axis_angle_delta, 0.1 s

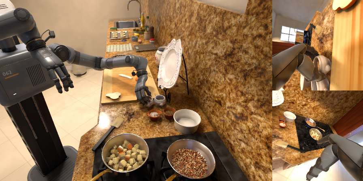R 438 20 304, 0 0 -100, 100 0 0, 96, tips 17 -13 122, 29 106 124, 6 107 125, -18 107 121. L 564 424 40, 56 9 -82, -17 99 0, 56, tips 16 -11 124, 27 -85 125, 6 -83 124, -15 -78 121. Camera 1058 -253 640, -54 64 -54, 78 63 -4

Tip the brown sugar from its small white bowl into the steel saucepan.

right position: 0.0 0.0 0.0
left position: 0.0 0.0 2.1; rotation: 0.81 -0.59 -0.05 0.1; gripper: 4.1; thumb: 0.3 -2.5 -0.4; index: -0.1 1.7 -0.2; middle: 0.0 0.6 -0.1; ring: 0.0 0.0 0.0
